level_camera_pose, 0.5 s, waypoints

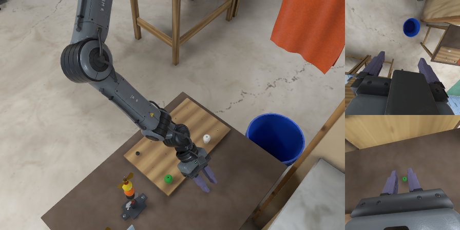R 121 993 380, 52 71 -47, -67 0 -74, 29. L 631 448 936, 0 100 0, -68 0 -74, 94. Base. Camera 1040, 0 84 55, 100 0 0
R530748345552571453433500426029 L658612484500600500432500426094 B500500500

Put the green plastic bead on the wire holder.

R530755345552570452433500426029
